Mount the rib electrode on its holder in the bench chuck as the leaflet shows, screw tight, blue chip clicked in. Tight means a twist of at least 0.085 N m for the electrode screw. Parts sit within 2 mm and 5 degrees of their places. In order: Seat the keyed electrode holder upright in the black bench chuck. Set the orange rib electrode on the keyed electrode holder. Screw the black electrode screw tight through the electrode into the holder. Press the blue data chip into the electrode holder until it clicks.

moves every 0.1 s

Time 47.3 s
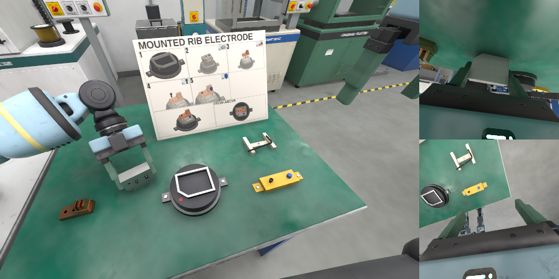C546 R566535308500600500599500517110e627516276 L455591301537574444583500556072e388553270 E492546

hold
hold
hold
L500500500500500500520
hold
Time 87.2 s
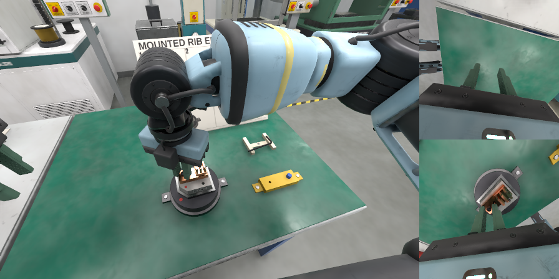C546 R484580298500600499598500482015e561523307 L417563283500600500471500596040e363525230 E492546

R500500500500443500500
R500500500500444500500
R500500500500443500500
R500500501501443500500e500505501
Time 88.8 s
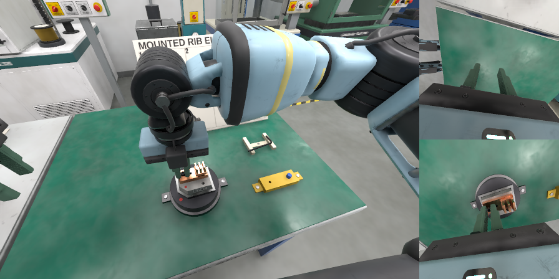C546 R484580299500600500599500510009e561525308 L417563283500600500471500596040e363525230 E492546

R500500499500559500500e501490498
R500500499499559500500
R500500499499560500500e498489497
R500500499500560500500
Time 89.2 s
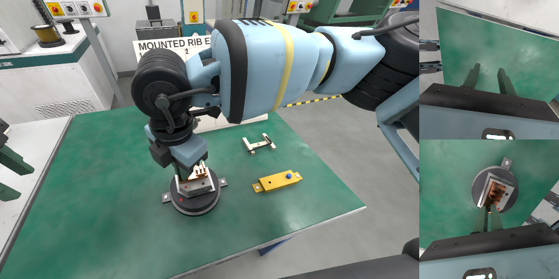C546 R484580299500600500571499430009e561521307 L417564283500600500471500596040e363525230 E492546

R499500499500560500500
R499500499499560500500e499487496
R499500499500560500500
R499500499500560500500
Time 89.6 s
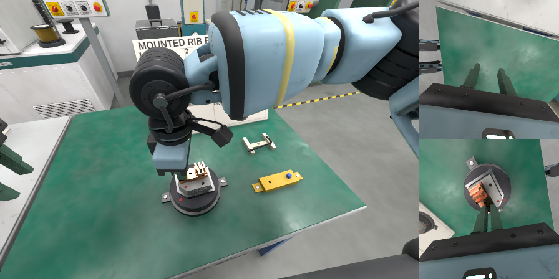C546 R484580299501600500490500400009e560515305 L417563283500600500471500596040e363525230 E492546

R499500499500559500500
R499500499500560500500e499484494
R499500499500559501500
R499500499500559500500
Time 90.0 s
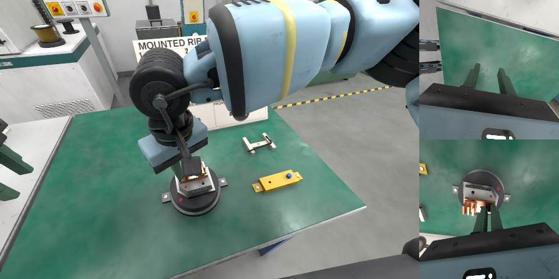C546 R484580299500600500417500444009e560510303 L417563283500600500471500596040e363525230 E492546

R499500499499559500500
R499500499499560500500e496484492
R499500499500560500500
R499500499500559500500
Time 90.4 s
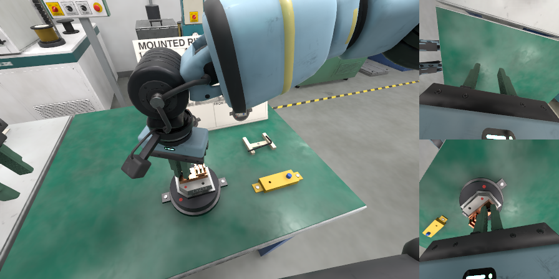C546 R484580299501600500404501529009e558503300 L417563283500600500471500596040e363525230 E492546

R499500499500560500500
R499500499500560500500e493481488
R499500499499560500500
R499500499499554500500
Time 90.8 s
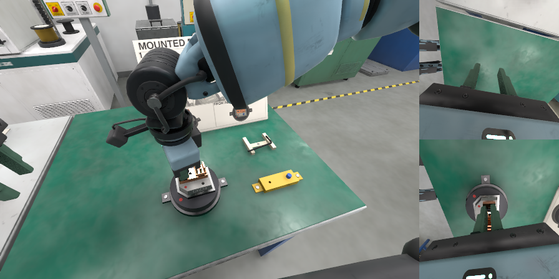C546 R484580299501600499462501592009e555496295 L417563283500600500471500596040e363525230 E492546

R499500499500533500500
hold
hold
R500500500500500500500
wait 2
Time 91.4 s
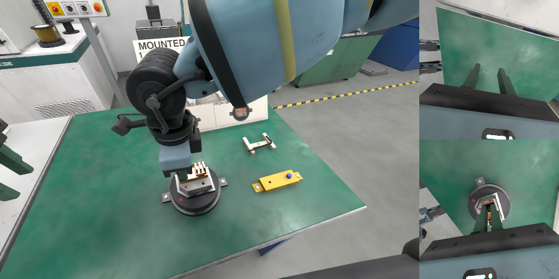C546 R484580299501600500480500598009e554493293 L417563283500600500471500596040e363525230 E492546

hold
hold
R500500500500500500510
R500500500500500500506
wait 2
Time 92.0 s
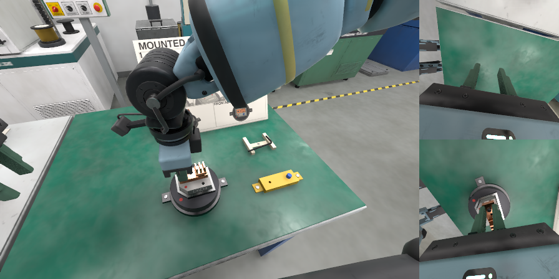C546 R484580299501600500480501598015e554493293 L417563283500600500471500596040e363525230 E492546

R500500500500488500500
R499500499500465501500
R499500499500447501500
R500500500500440500500
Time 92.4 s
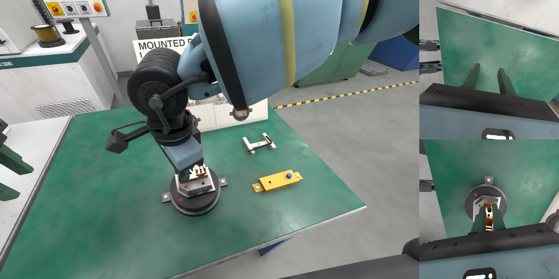C546 R484580298500600499431500572015e556498296 L417563283500600500471500596040e363525230 E492546

R500500500500440500500
R500501500501440500500
R500500501501440500500e504515508
R500500500500440500500
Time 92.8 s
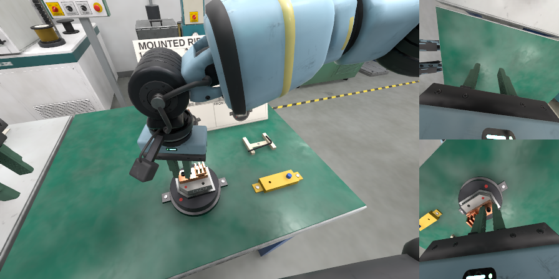C546 R484580298500600499400500492015e559505301 L417563283500600500471500596040e363525230 E492546

R500500500500439500500
R500500500501439500500e503513506
R500500500501440500500
R500500500500440500500
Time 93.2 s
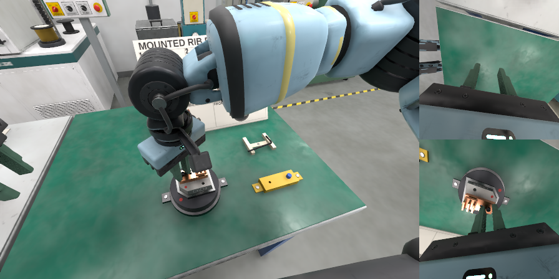C546 R484580298500600500445500417015e560512304 L417563283500600500471500596040e363525230 E492546

R500501500500440500500
R500501500500440500500e502511504
R500500500500440500500
R500500500500439500500
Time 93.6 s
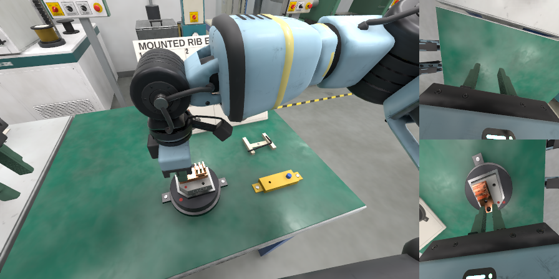C546 R484580298500600499531499405015e561518306 L417563283500600500471500596040e363525230 E492546

R500500500500439500500
R501500500500440500500e500508502
R500500500500440500500
R500500500500440500500
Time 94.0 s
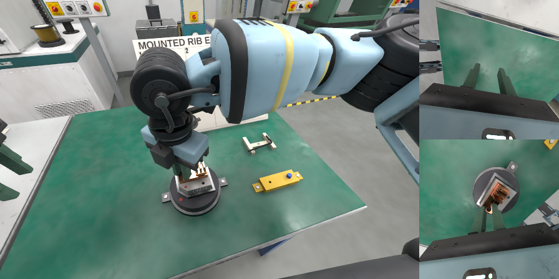C546 R484580298500600499593499464015e561522307 L417563283500600500471500596040e363525230 E492546

R500500500500439500500
R500500501500440500500e499509502
R500500500500439500500
R500500500501439500500
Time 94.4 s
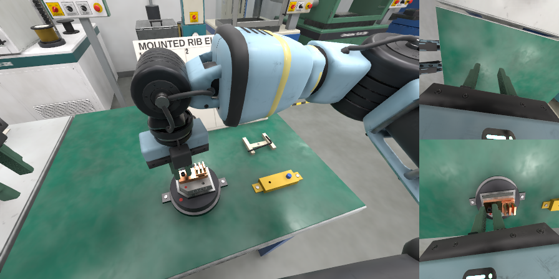C546 R484580298500600499586500550015e561527308 L417563283500600500471500596040e363525230 E492546

R500501500501440500500e499506501
R500500500500440500500
R500500500500451500485
R500500500500473500500
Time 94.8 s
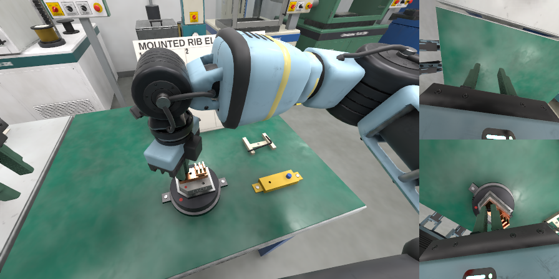C546 R484580299500600500527500596009e561530309 L417564283500600500471500596040e363525230 E492546

hold
hold
R500501500500512500500
R500501500500535500500
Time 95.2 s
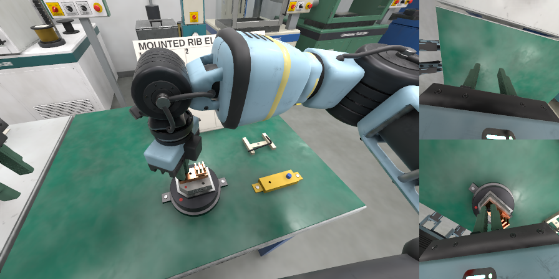C546 R484580299500600500538500593009e560530309 L417563283500600500471500596040e363525230 E492546

R500501500500552500500e502493499
R500501499499558500500
R500501499499560500500e502489498
R500501499500560500500
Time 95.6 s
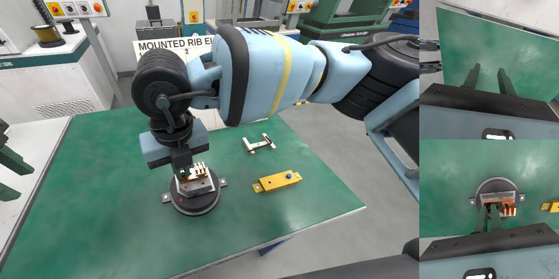C546 R484580299500600499595500532009e561526308 L417564283500600500471500596040e363525230 E492546

R500501499500560500500
R500501499499560500500
R500501499499560500500
R499501499500560500500e499488497
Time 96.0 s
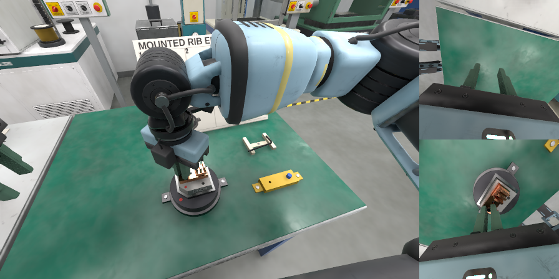C546 R484580299500600499584499446009e561523307 L417563283500600500471500596040e363525230 E492546

R499500499500559500500
R499500499500559500500
R499500499500559500500
R499500499500560501500e500487496
